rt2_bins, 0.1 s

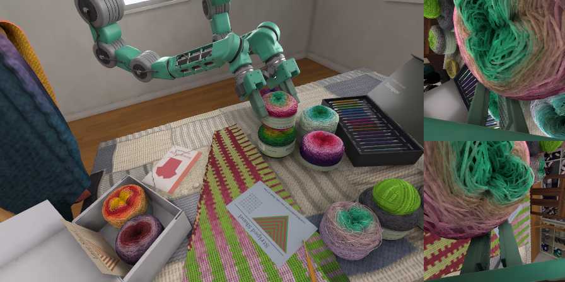R 461 172 174, 69 10 -71, 70 11 70, 13. L 438 295 170, 64 15 -75, -74 -16 -66, 13. Camera 919 -67 551, -75 10 -66, 26 95 -15

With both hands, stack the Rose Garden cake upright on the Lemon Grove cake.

0 128 128 122 128 128 128 224 128 129 122 128 128 128 223
